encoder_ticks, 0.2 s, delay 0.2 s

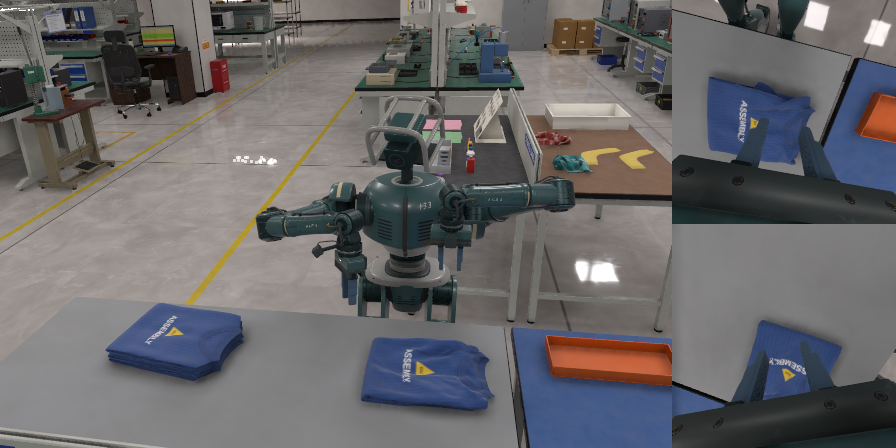R joints 101 33 -80 96 92 -101 -55, 489 -132 1062, 16 -1 -99, -88 -46 -14, 40. L joints 126 42 -97 121 121 -92 75, 330 137 1083, 0 1 -100, 4 100 1, 38. Torso joints 356. Base. Camera 1802 77 1875, -90 -16 -41, -16 99 -4
3197,2427,1138,3137,3097,897,1424,40,3478,2531,947,3423,3429,997,2902,38,356,0,0,2048

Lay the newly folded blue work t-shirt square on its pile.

3197,2427,1138,3137,3097,897,1424,40,3479,2532,947,3424,3429,997,2902,38,356,4,-65,2040
